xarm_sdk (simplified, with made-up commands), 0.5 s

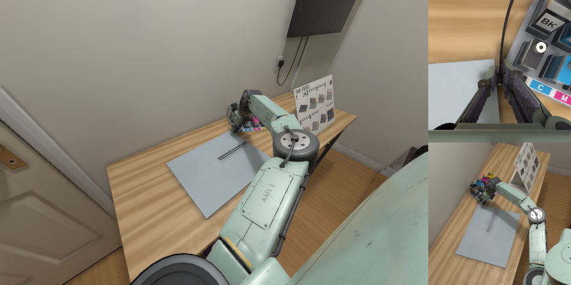R 751 -508 34, 38 -2 -92, 5 -100 5, 11. Base. Head -32 41. Camera 229 -44 527, 64 -39 -66, -52 -85 0
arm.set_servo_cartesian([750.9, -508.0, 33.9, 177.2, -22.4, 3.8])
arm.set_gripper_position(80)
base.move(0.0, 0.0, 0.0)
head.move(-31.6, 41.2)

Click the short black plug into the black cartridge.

arm.set_servo_cartesian([723.2, -512.6, 75.2, 177.3, -41.0, 4.7])
arm.set_gripper_position(51)
base.move(-0.1, -0.3, 0.0)
